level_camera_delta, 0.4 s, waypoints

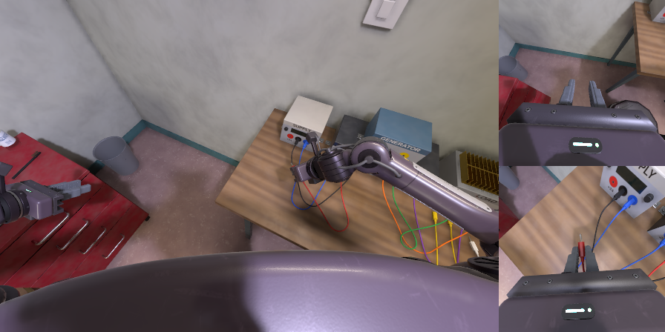R 166 579 342, -20 87 45, 91 0 41, 12. L -472 490 236, 27 70 66, 93 -1 -38, 27. Base. Camera 1476, 0 85 53, 100 0 0

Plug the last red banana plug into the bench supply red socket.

R481501580500550499488 L499500500 B500500500
